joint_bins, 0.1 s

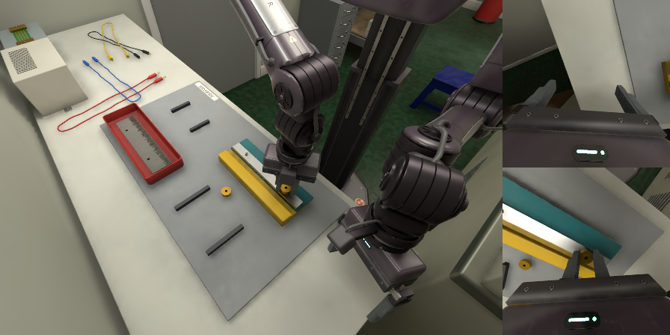R joints 82 2 -114 77 -64 -3 -40, 448 28 56, 1 0 -100, -43 90 0, 23. L joints 11 6 -9 98 20 -93 -45, 548 236 110, 26 8 -96, -53 -82 -21, 110. Torso joints 834. Base. Camera 734 173 554, -44 -40 -80, -66 75 -1

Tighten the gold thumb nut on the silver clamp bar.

122 129 137 124 121 123 165 0 128 128 128 128 128 128 128 255 128 128 128 128
